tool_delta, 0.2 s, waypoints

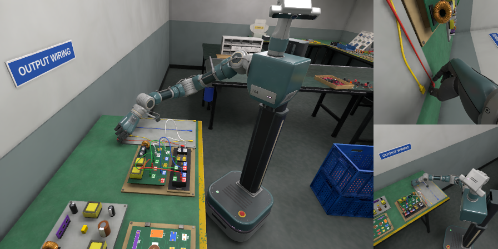R -300 607 792, -64 77 -2, -2 -5 -100, 8, tips 15 30 125, 15 63 125, 6 44 74, -10 40 66, -21 39 59. Base. Camera 1425, 3 54 84, 100 -5 0

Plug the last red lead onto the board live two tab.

R501500503500500501501t500500500i500501500m500500500r500500500l500500500 B500500500
